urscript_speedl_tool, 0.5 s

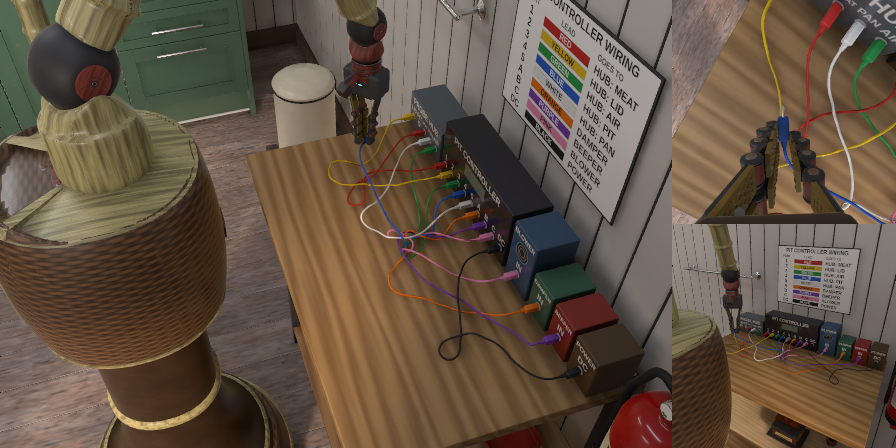R 44 990 1267, 0 100 -1, 81 -1 -58, 12. Base. Camera 1088, -2 71 70, 100 3 0

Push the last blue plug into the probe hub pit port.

speedl(in_tool([0.109, -0.021, 0.007, 0.01, -0.01, 0.79]), a=5)
rq_move(255)
set_base([0.000, 0.000, 0.000])
